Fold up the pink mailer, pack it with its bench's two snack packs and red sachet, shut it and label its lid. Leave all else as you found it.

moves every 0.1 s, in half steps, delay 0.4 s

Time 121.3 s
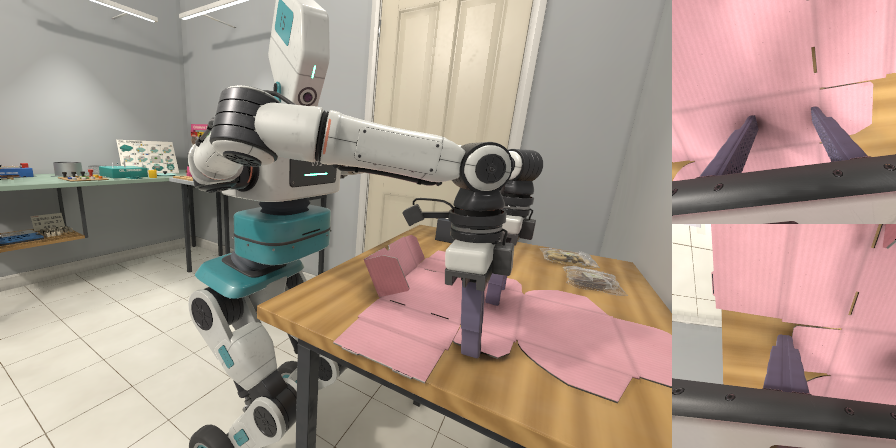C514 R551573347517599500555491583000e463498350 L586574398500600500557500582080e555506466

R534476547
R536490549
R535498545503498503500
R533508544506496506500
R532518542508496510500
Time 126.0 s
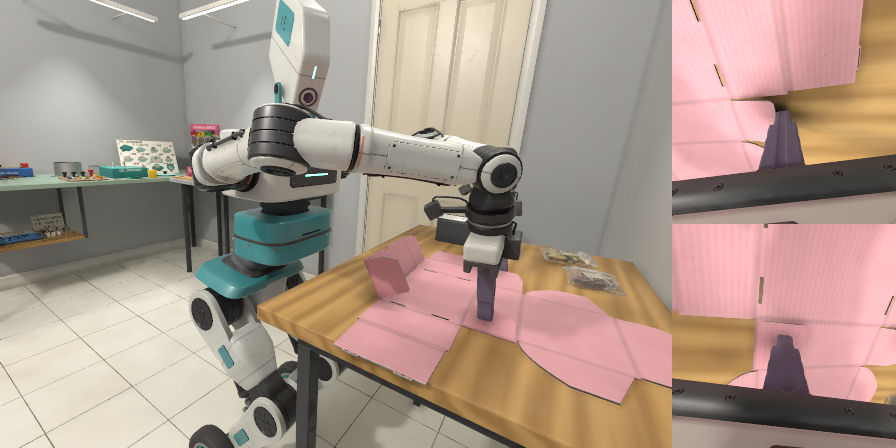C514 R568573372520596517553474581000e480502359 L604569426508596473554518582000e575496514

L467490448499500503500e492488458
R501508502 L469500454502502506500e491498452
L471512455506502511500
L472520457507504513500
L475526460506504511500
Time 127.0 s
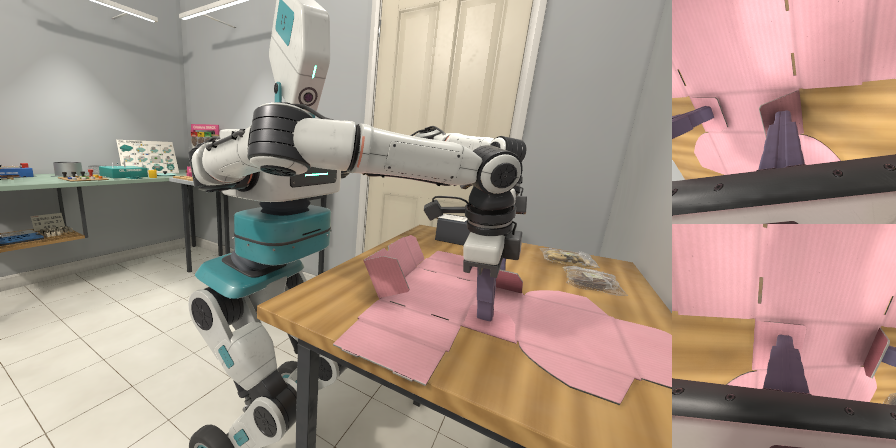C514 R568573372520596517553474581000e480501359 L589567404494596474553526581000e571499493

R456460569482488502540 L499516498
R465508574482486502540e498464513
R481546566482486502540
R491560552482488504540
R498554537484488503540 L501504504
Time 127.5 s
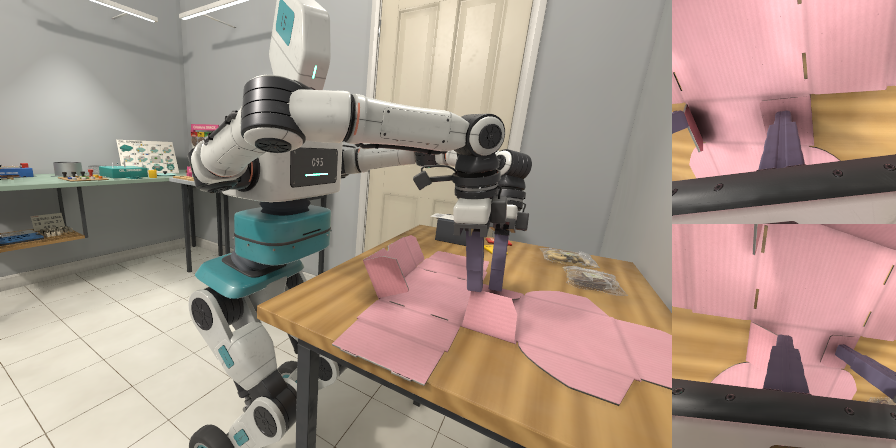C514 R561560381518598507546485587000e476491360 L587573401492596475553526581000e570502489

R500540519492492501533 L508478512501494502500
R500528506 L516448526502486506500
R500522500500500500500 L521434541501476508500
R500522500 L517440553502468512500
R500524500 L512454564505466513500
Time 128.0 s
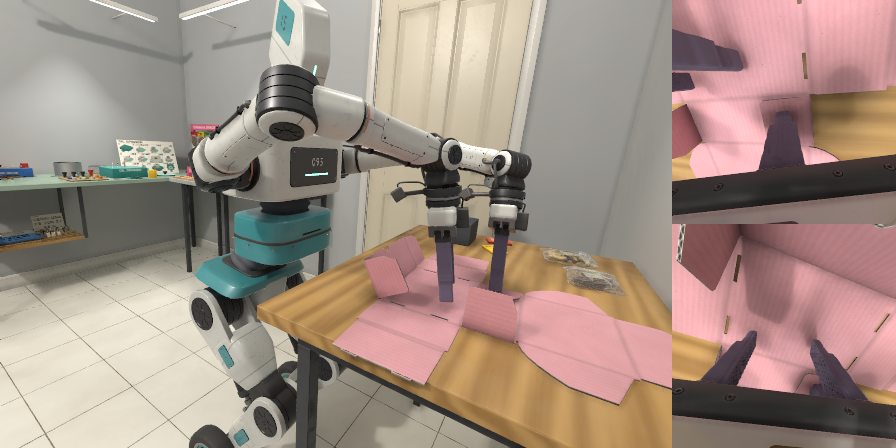C514 R558573393516598494536500593094e482489365 L588571402491597475551526582000e570501490

L501464570505466513500e509468567
L482474570505464515500
L462478567505464515500
L450482562507466514500
L445484560507466514500
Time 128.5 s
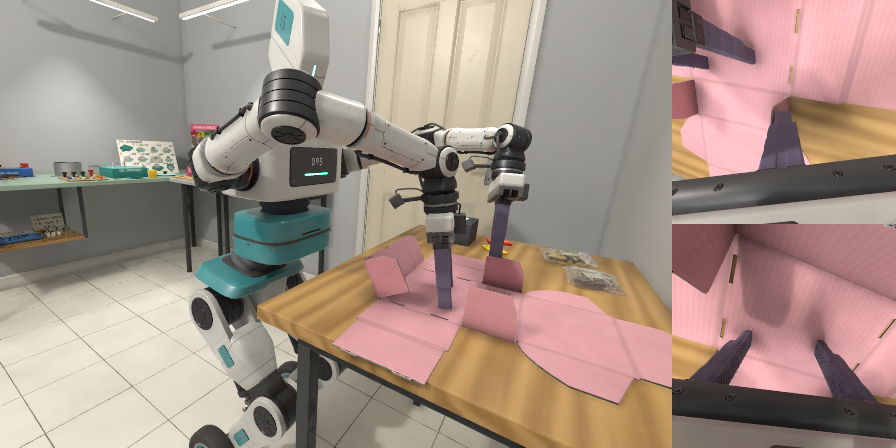C514 R559574393517598493536500593094e482490365 L591557415489596475527527592000e572495501

L444486556507464514500e489478565
L444486556507464514500e487478564
L444490556507466514500e486486562
L442496557507466514500e485492560
L441502555507466514500e487498558
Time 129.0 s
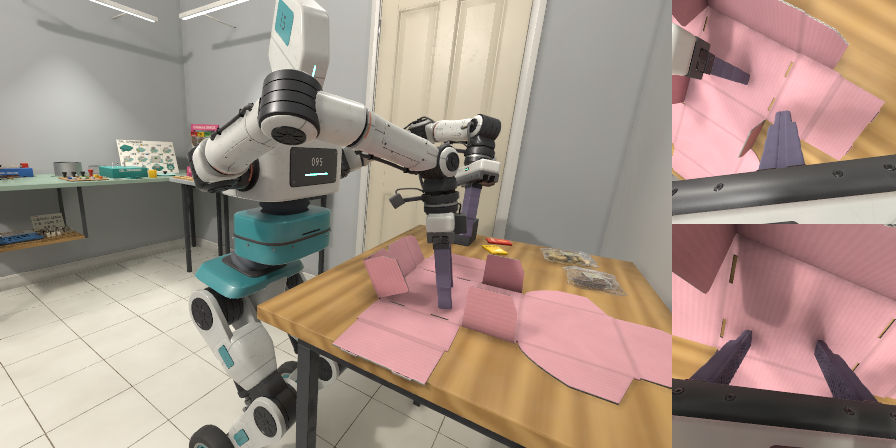C514 R559574393516598493536500593094e482490365 L577551435486596474487524596000e572487525

L442504552507466514500e485498554
L444506552508466516500e485502552
L445508547508464516500e483504548
L451526535509464514500
L458546519509466514500
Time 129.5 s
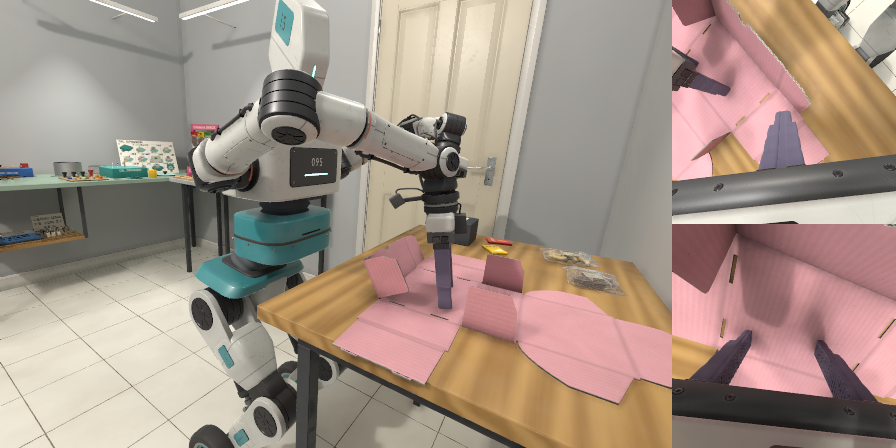C514 R559574393516598493536500593094e482490365 L560550450483595474454515587000e567485542

L471558502510466516500
L483564489509466514500
L489566481506474511500
L491560482505484507500e513504470
L496538489501492504500e506500481
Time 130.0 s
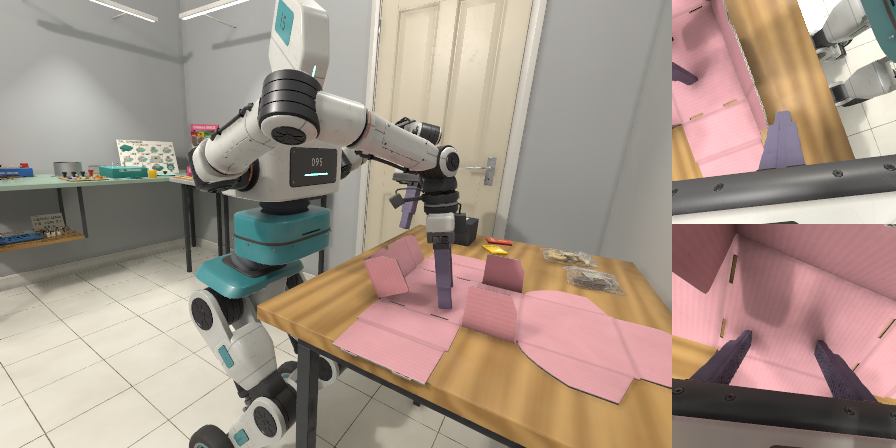C514 R559574393517598493536500593094e482490365 L547558458479594475426501567000e565487549

hold
hold
hold
hold
hold
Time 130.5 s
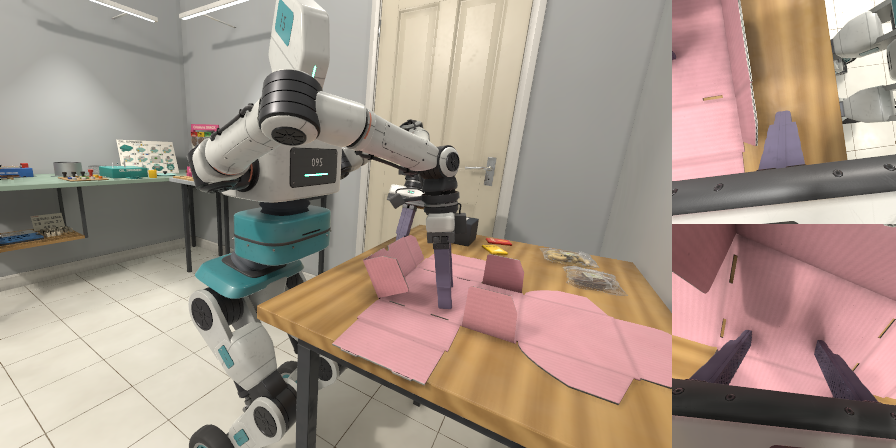C514 R559574393516598493536500593094e482490365 L545570454477594474417495556000e568488544

hold
L504502499
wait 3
L520500480500500500540
L540498463500500500540
L541500460501502502540
L533500467500500500540
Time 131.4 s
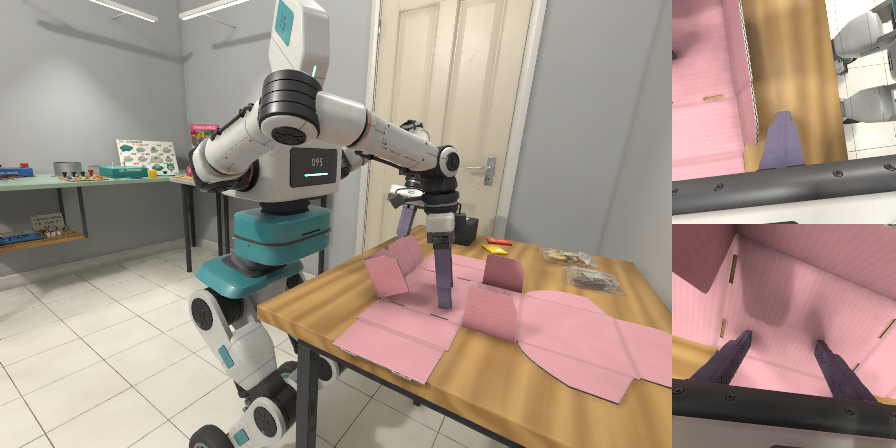C514 R559574393516598493536500593094e482490365 L545570454477594474417495556000e568488544

L521502469500500500540
L509502467500500500540
L496502459500500500540
L486500448500500500526
L473500442e499482439
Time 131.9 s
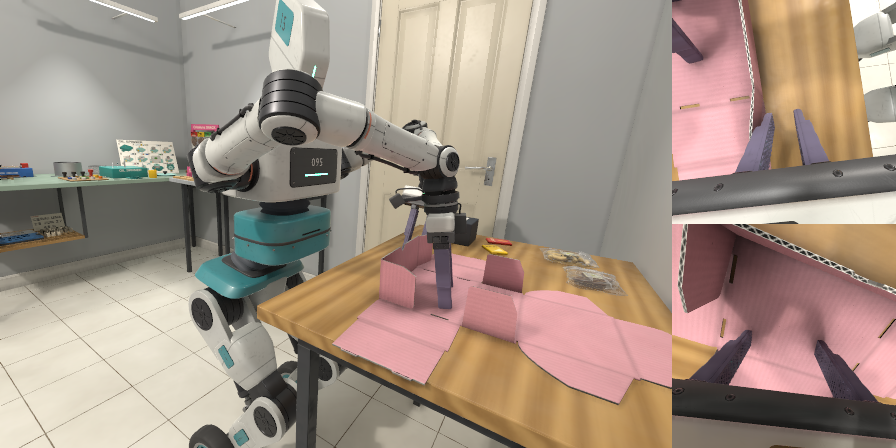C514 R559574393517598493536500593094e482490365 L554570446476594475418495557048e571488535

L463502439
L464502441
L472502444498500501460
L485502465498500501460
L500502483500500500460
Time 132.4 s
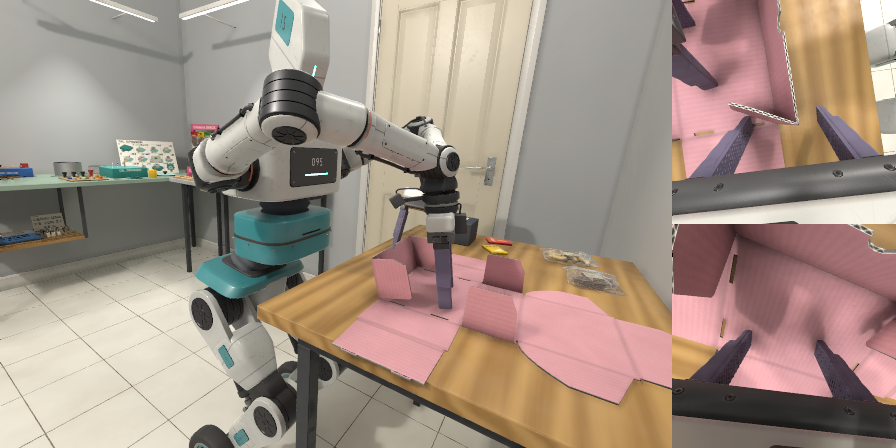C514 R559574393516598493537500593094e482490365 L550570434476594475418494557095e572486524

L509502490
L510502492
L511502494500500500460
L511500496500498500490
L506502498500500500490
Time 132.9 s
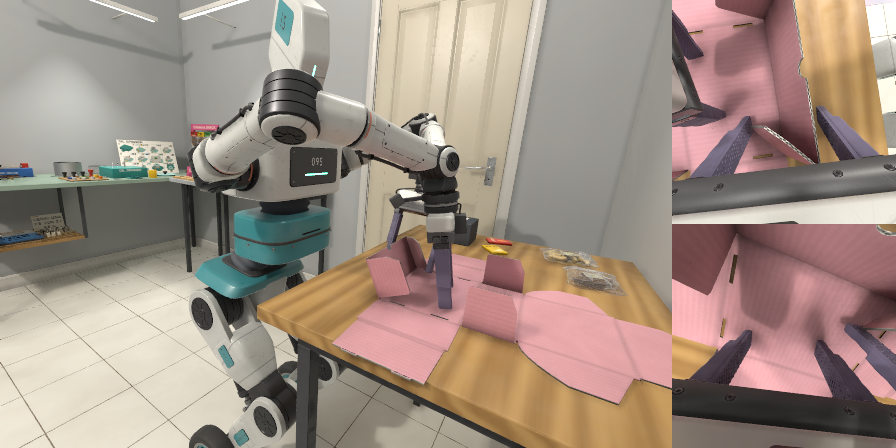C514 R559574393517598493537500593094e482490365 L545570423477594475418495557083e571485511

hold
L506504498
L507504495501500502507
L505502496
hold
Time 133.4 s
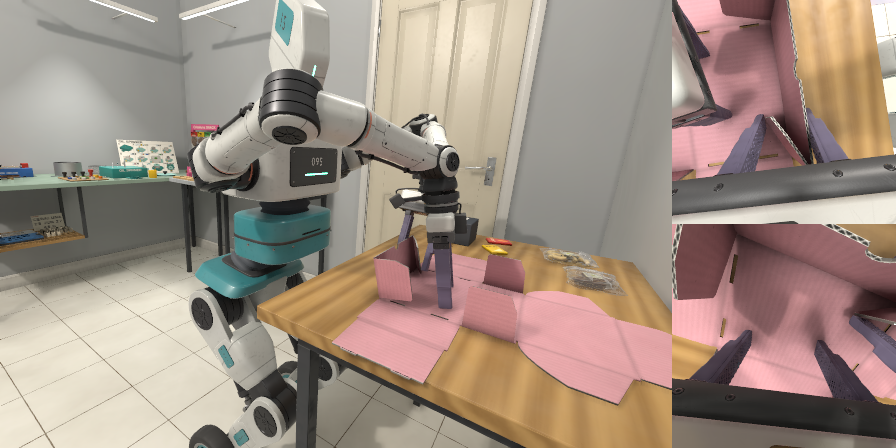C514 R559574394517598493537500593094e482490365 L547570422477594475418495557048e571486511

hold
L504494501
L513460508
L523424517e489470536
L530408523
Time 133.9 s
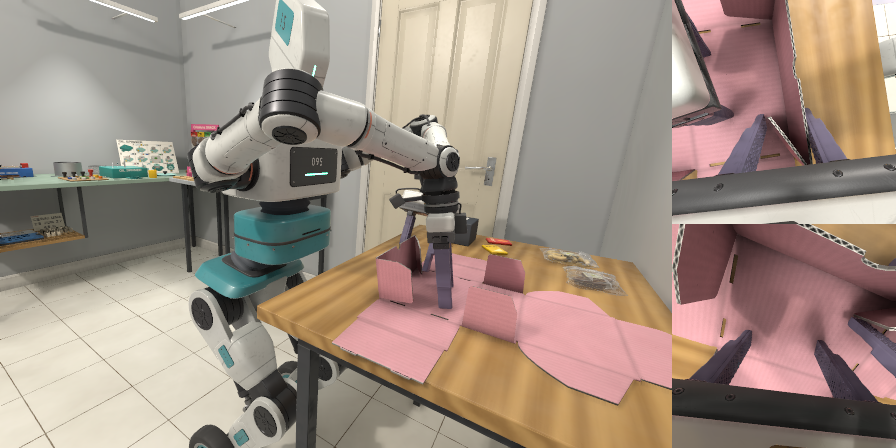C514 R559574394517598493537500593094e482490365 L547570422476594475418494557055e571486511

L538414518501500497540
L562438501506500494540
L582470481510500492540
L592492467510500492540
L597502461509498490540e492506431
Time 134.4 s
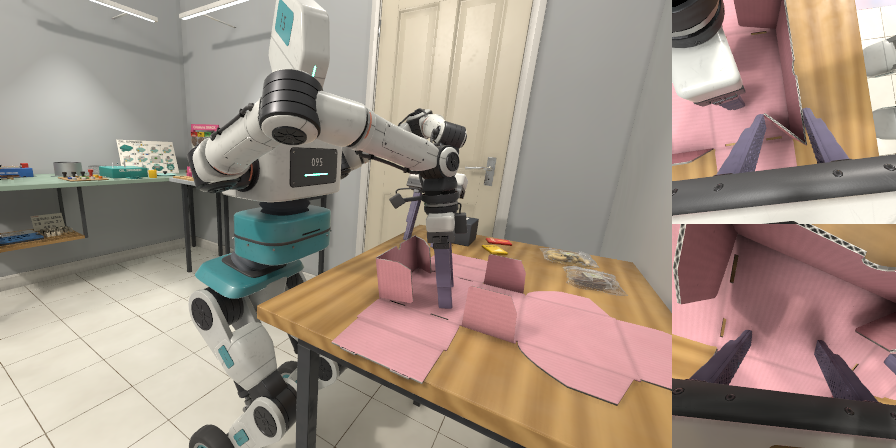C514 R559574394517598493537500593094e482490365 L554551426478594474418496557055e569480518

L593512456511498488531
L588522450511500488500
L578536451509500488500
L566546459507498489500
L540534475506498492500
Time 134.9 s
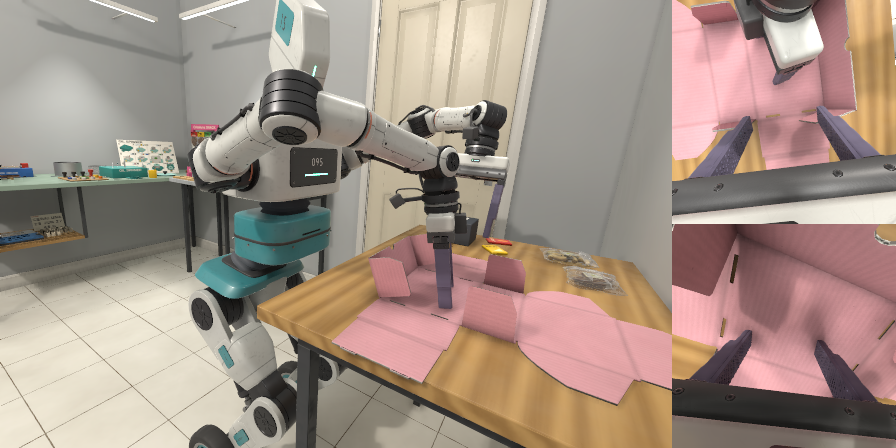C514 R559574394517598493537500593094e482490365 L575547420484597482417497556097e568481507

hold
L503504497499500498500
hold
L504506499
L512518498
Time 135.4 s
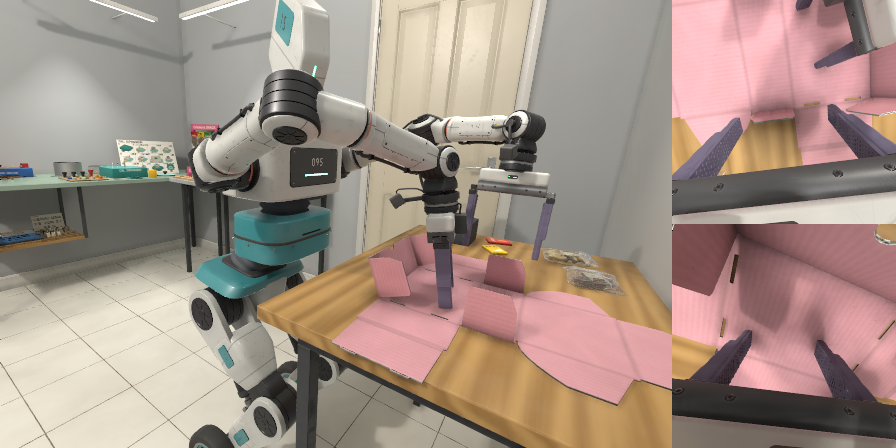C514 R559574394517598493537500593094e482490365 L591554411492599489417499555127e565490486

L518534498
L512542498500502500500
L506544498
L504542499500502500500
L500536500500502500491
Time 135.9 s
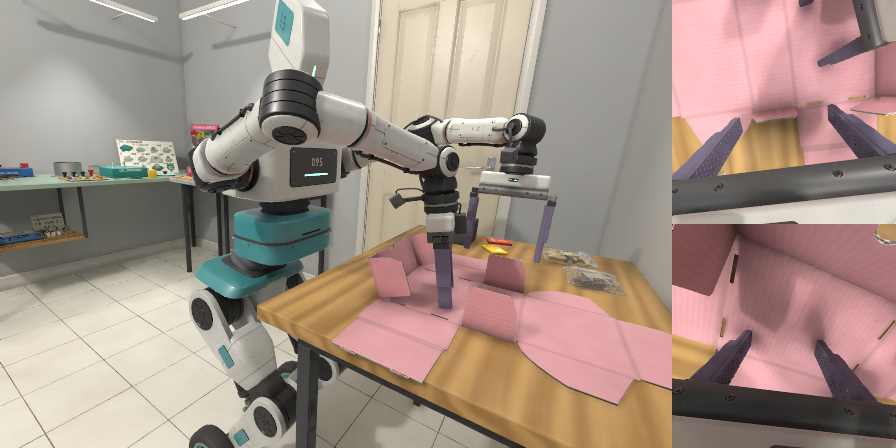C514 R559574394517598493537500593094e482490365 L592557411492599489417500555127e565490486

L495522504
L490506508
L490490508
L488478508503500501500
L481464513505502509500
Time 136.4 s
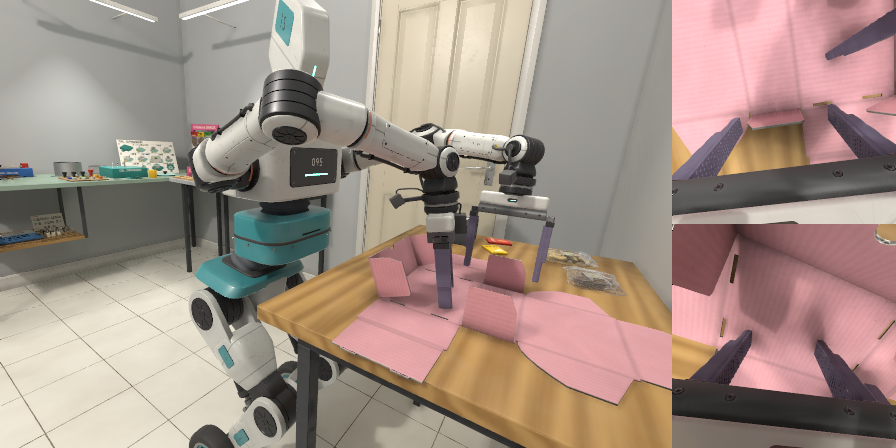C514 R559574394517598493537500593094e482490365 L593567411492599489418500557127e567495487

L473454518510502516500
L464452525513504519500
L454456531516504520500e488482489
L445470537512504517500e496474512
L441488538
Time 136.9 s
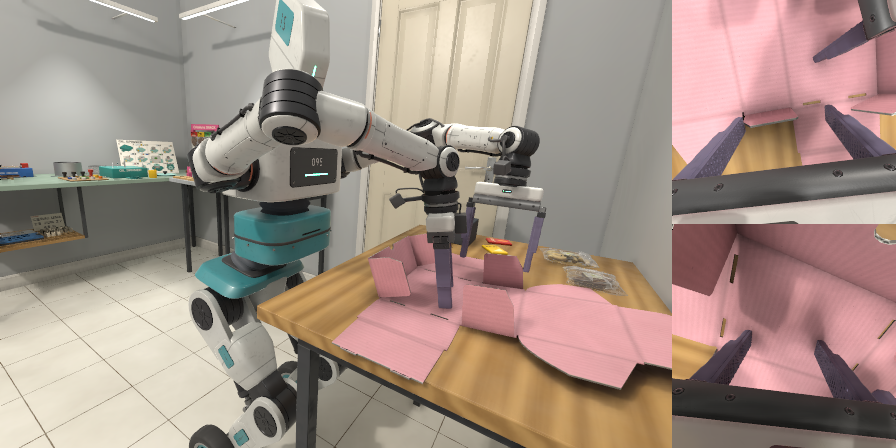C514 R559574394517598493537500593093e482490365 L590561414490599490418497557118e567492489

L442504540504502505500
L446518538502500499500
L463532526498498494500
L481540511497498492482
L491538505499498498500
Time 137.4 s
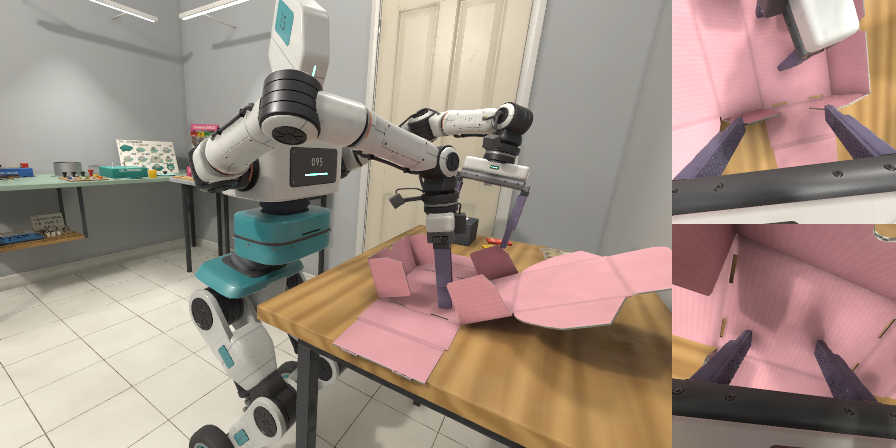C514 R559574394517598493536500593093e482490365 L578549421482598495419488558118e566485493

L496536506503500503464
L496534508506502504500
L496534506508500506463
L499532503506500506500
L501530502506500504483
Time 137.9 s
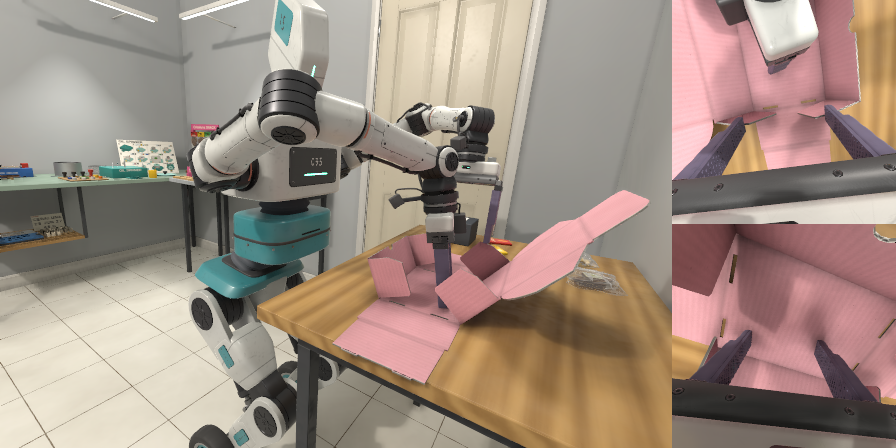C514 R559574394517598493536500593093e482490365 L572551425493599487417502556112e567479507

L501532504
L501530502
hold
hold
L503528501
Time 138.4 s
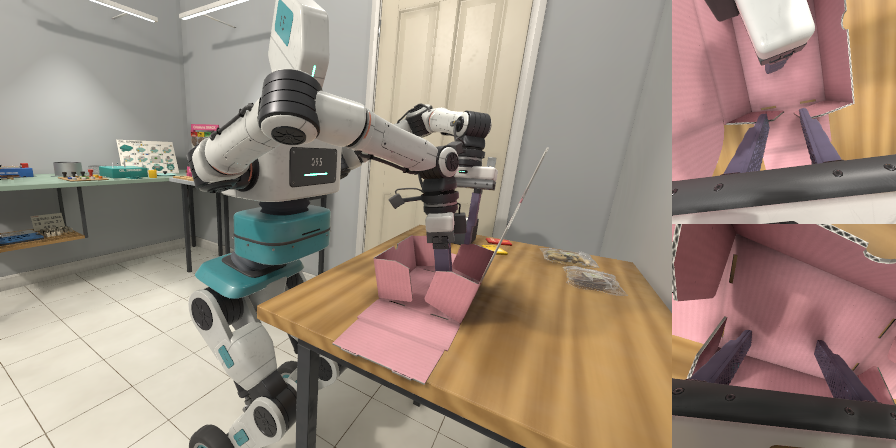C514 R559574394517598493536500593093e482490365 L572554425493599487418502557046e567479507

R499522498 L503526501
R499508498 L503526501503498503500
R497488497501500502460
R486450490501500502460e477470495
R477416483502500499460e461456491
R467404480e450456486
R460410472501500502460e448462485 L503526501505500502500
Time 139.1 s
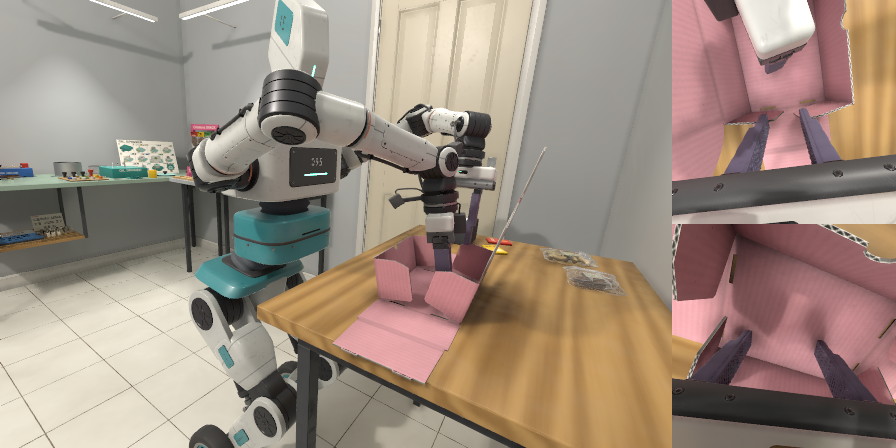C514 R558574394516598493536500593094e482490365 L572554425493599487418502557046e567479508

R450432454501500502460
R437456435501500502460
R429482421500502500460
R432502416497504497500e410512462
R436520415496508495500e409518466
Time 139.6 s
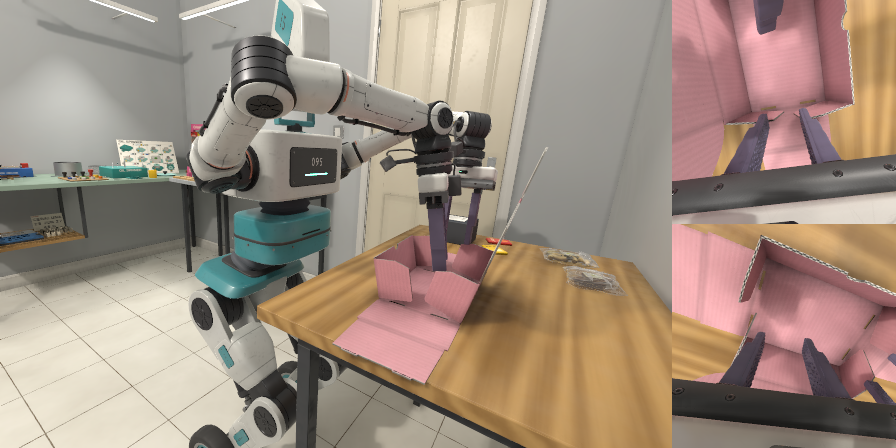C514 R551553389517598494536500593054e472481362 L572554425493599487418502557046e567479508

R441530417495510493500
R443538418495512491500
R446540419492512490500
R448540421492512490500
R452540424494512489500
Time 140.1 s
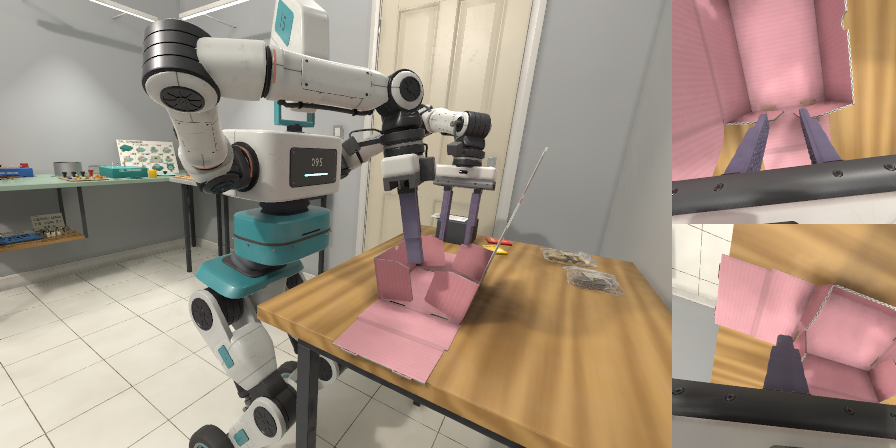C514 R531550366520598492540500592000e443484349 L572554425493599487418502557046e567479508

R458544430494510489500e429540498
R467552437493510492500
R485560452493512492500
R501564468495512491500
R505542485497506492500
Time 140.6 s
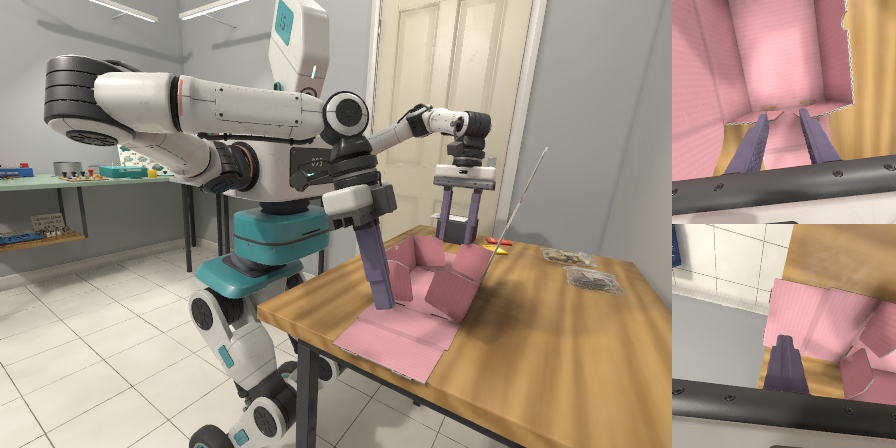C514 R516560345530594483550500587000e420497345 L572554425493599487418502557046e567479508

R502516495
hold
hold
R508484506503504501500
R513468512507510502500
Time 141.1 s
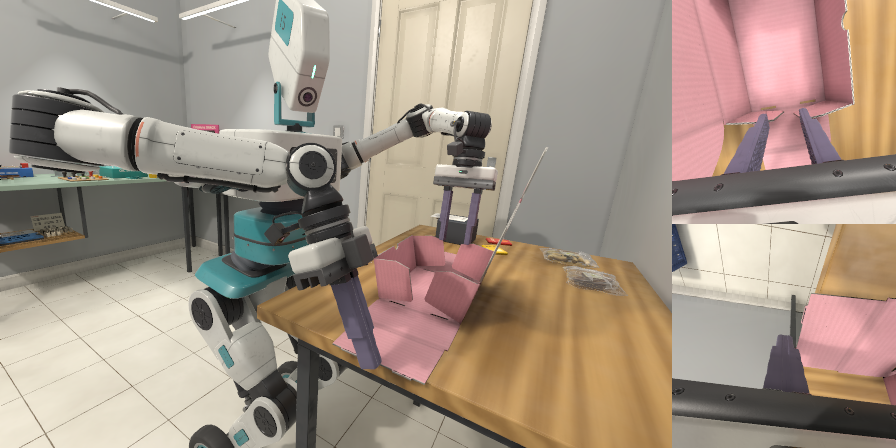C514 R513573336535591477556499583000e415503345 L572554425493599487418502557046e567479507

R514460516513520500500
R515460518517528500500
R517462519520532502500
R518464521522534501500
R519466525520534502500e531468504
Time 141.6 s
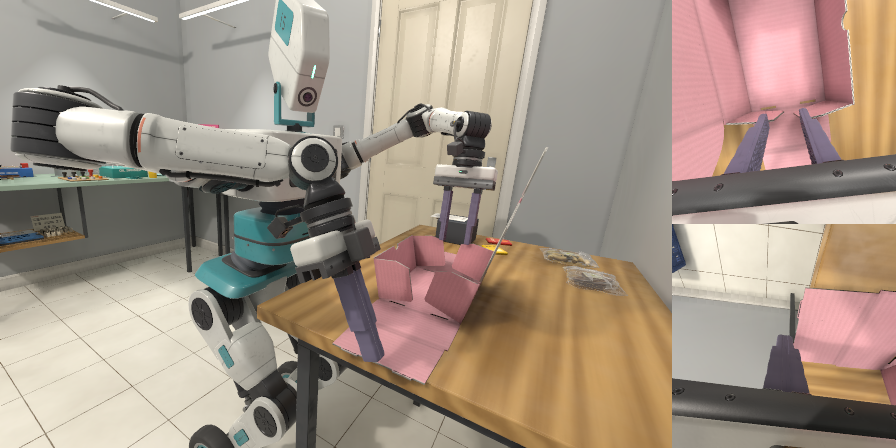C514 R515568338534591478561497579000e418501345 L572554425493599487418502557046e567479507

R521468531520534502540
R523472534518532502540
R523476534518532502540
R524478536518534504540
R524478536518534504540
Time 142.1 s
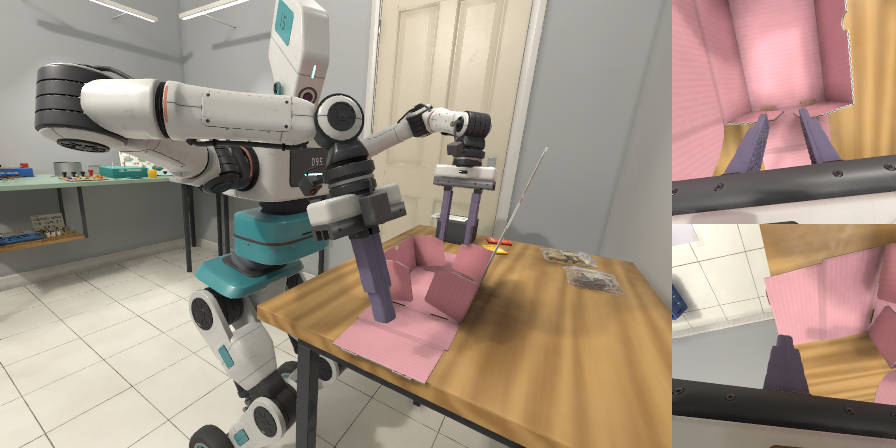C514 R519557344528595485582485555000e427493346 L572554425493599487418502557046e567479507

R525478536517534505540
R525480536517534505540
R525480536517534505524e537474514
R523482534515534507500
R524484536515534507500
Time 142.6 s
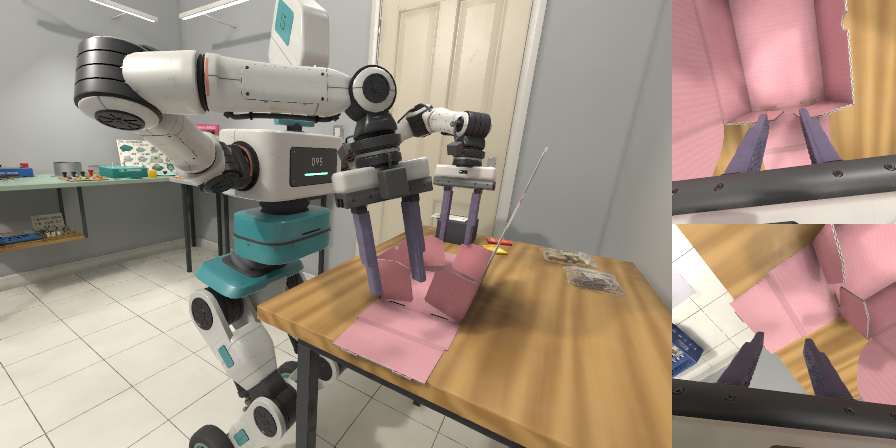C514 R525550354521597494595481523080e437487348 L572554425493599487418502557046e567479507

R525488536515534507500
R525492534513534508500
R525496534513534508500
R525498534513536508500
R524502532512536509500
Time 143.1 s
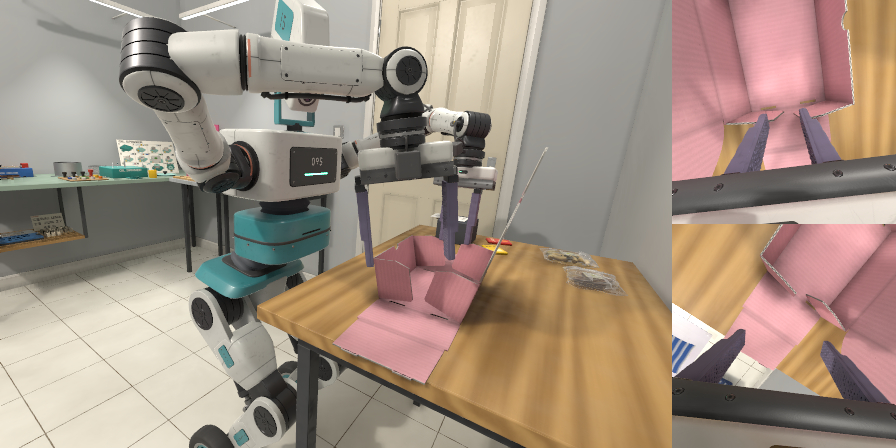C514 R531544365515599502598486488112e448481352 L572554425493599487418502557046e567479507

R523506528512532511500
R521512524512528509500e531494516
R517518519506518506500e521496512
R514522514
R508528506
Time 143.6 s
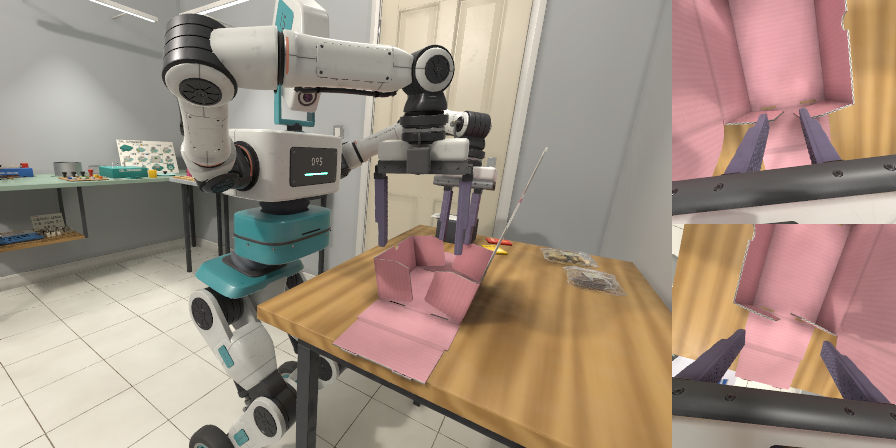C514 R536543374509599509590496457112e456479355 L572554425493599487418502557046e567479507

R505528502
R502530499
R502530499
R504530499
R504528499
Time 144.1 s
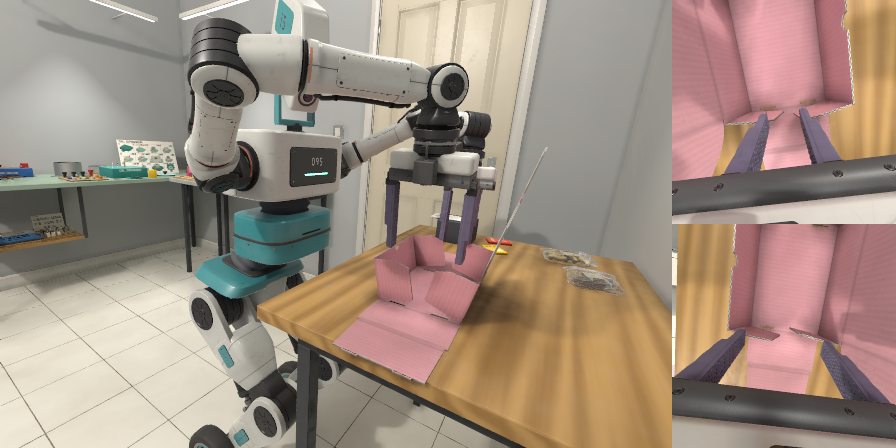C514 R540548379506599513584502445112e462480357 L572554425493599487418502557046e567479507

R501520497
R499520496
hold
hold
hold
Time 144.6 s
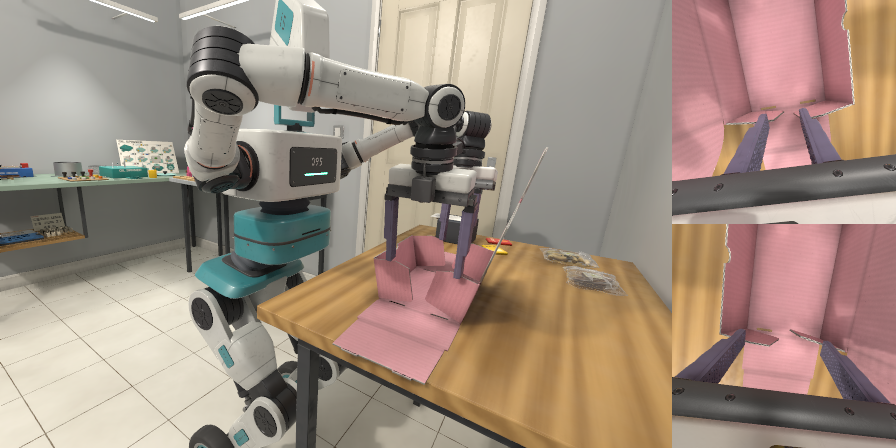C514 R540553379507599513584501445112e462482356 L572554425493599487418502557046e567479507

L503508501
L503492503
L508482510503506501500
R497520499499500504494 L511478519499514496500
R496520499 L519486529497522491500
R496522499500500506488 L524498536498530488500
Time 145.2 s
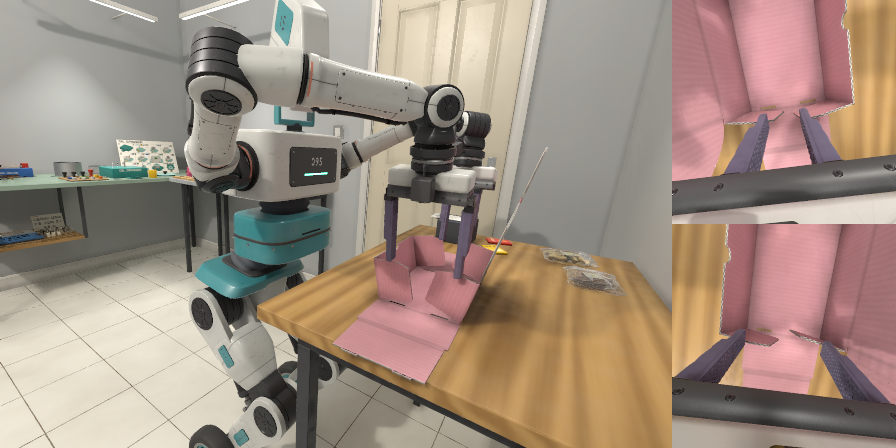C514 R540553379507599513584501445112e462482356 L572553425493599488418501557047e567479507

L527502539497534486500
R496520499498500505494 L527504539497534486460e502500546
R496522499 L527506539497534486460
R496522499500500506494 L526508537499534485460
R496522499500500506500 L526512537499534485460
